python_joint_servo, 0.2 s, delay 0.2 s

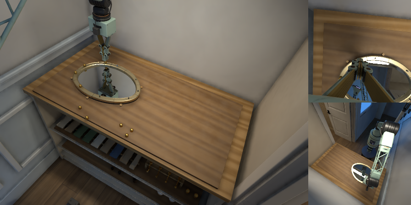R joints -13 56 72 0 52 15, 969 219 83, 0 0 -100, -2 -100 0, 0. Torso joints 142. Base. Camera 168 -455 817, 63 25 -73, 47 -88 10
arm.servo_j([-0.230, 0.980, 1.251, -0.003, 0.909, 0.256])
arm.gripper.move(0.000)
torso.move(0.142)
base.move(0.000, 0.000, 0.000)

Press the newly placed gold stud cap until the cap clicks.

arm.servo_j([-0.230, 0.995, 1.253, -0.003, 0.894, 0.256])
